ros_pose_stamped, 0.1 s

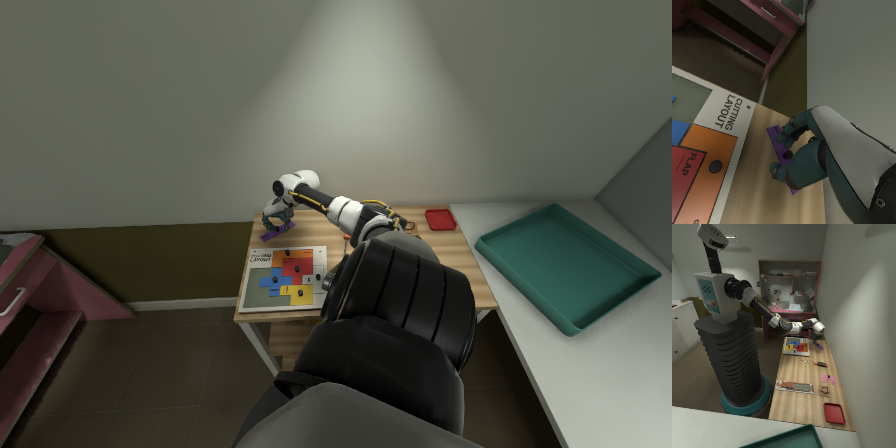R 425 -572 63, -1 2 -100, 98 19 -1, 27, tips 15 25 124, 23 68 126, 7 68 125, -10 40 66, -22 40 58. Base. Head -68 47. Camera 20 -81 749, 25 -63 -74, -93 -37 0
pose: {position: {x: 0.4252, y: -0.5718, z: 0.0627}, orientation: {x: -0.636, y: -0.771, z: -0.005, w: 0.011}}
gripper: {position: 0.0275}
thumb: {thumb_x: 0.0151, thumb_y: 0.0254, thumb_z: 0.1240}
index: {index_x: 0.0234, index_y: 0.0677, index_z: 0.1257}
middle: {middle_x: 0.0066, middle_y: 0.0681, middle_z: 0.1253}
ring: {ring_x: -0.0097, ring_y: 0.0405, ring_z: 0.0655}
little: {little_x: -0.0216, little_y: 0.0403, little_z: 0.0579}
base: {forward: 0.0000, left: 0.0000, turn_left: 0.000}
head: {pan: -1.195, tilt: 0.827}

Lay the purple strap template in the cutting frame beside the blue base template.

pose: {position: {x: 0.4517, y: -0.5954, z: 0.0547}, orientation: {x: -0.743, y: -0.669, z: -0.003, w: 0.003}}
gripper: {position: 0.0277}
thumb: {thumb_x: 0.0150, thumb_y: 0.0254, thumb_z: 0.1239}
index: {index_x: 0.0233, index_y: 0.0675, index_z: 0.1257}
middle: {middle_x: 0.0066, middle_y: 0.0680, middle_z: 0.1253}
ring: {ring_x: -0.0098, ring_y: 0.0406, ring_z: 0.0654}
little: {little_x: -0.0214, little_y: 0.0396, little_z: 0.0582}
base: {forward: 0.0001, left: 0.0000, turn_left: 0.001}
